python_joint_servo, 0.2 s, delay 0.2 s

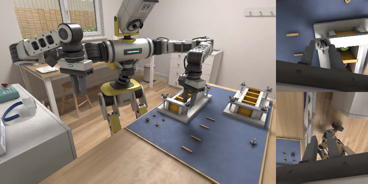R joints 121 81 -98 119 -74 107 92, 330 -350 201, 0 0 -100, -78 -62 0, 22. L joints 97 27 -95 90 -84 88 -29, 474 96 102, 0 0 -100, -100 2 0, 32. Torso joints 371. Base. Camera 904 -432 452, -78 46 -42, 50 86 1
right.servo_j([2.115, 1.407, -1.707, 2.075, -1.291, 1.875, 1.603])
right.gripper.move(0.022)
left.servo_j([1.700, 0.476, -1.663, 1.568, -1.458, 1.540, -0.501])
left.gripper.move(0.032)
torso.move(0.371)
base.move(0.000, 0.000, 0.000)

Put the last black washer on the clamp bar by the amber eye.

right.servo_j([2.094, 1.379, -1.710, 2.094, -1.291, 1.842, 1.574])
right.gripper.move(0.034)
left.servo_j([1.722, 0.477, -1.648, 1.565, -1.438, 1.566, -0.508])
